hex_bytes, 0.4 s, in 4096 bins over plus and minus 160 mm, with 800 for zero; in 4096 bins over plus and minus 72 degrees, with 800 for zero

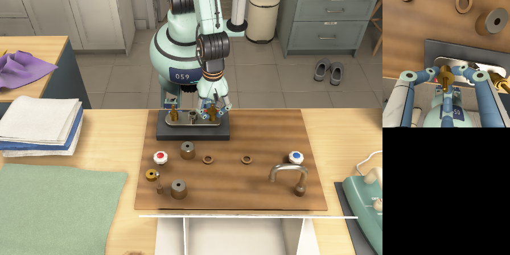R 45 793 812, 0 100 1, -93 -1 37, 29, tips 0 -23 146, 20 9 145, -18 15 146. Base. Camera 1738, -2 73 68, 100 3 0

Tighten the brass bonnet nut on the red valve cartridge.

800800800800800800E378007508498FC82C87576A8F4881800800800
